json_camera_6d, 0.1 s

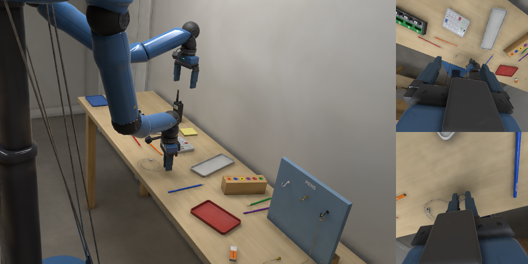R -130 148 1692, -8 89 45, 36 45 -82, 18. L -58 -221 1720, -13 90 43, 70 38 -60, 94. Base. Camera 912, 12 -89 -43
{"right": {"position": [-0.130, 0.148, 1.692], "rotation": [0.929, -0.095, 0.357, 0.359, 0.452, -0.816], "gripper": 0.018}, "left": {"position": [-0.058, -0.221, 1.720], "rotation": [0.698, -0.227, 0.679, 0.705, 0.384, -0.597], "gripper": 0.094}, "base": [0.000, 0.000, 0.000]}

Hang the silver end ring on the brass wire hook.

{"right": {"position": [-0.109, 0.109, 1.667], "rotation": [0.921, -0.193, 0.340, 0.390, 0.468, -0.793], "gripper": 0.014}, "left": {"position": [-0.058, -0.221, 1.719], "rotation": [0.699, -0.228, 0.678, 0.705, 0.384, -0.597], "gripper": 0.094}, "base": [0.000, 0.000, 0.000]}
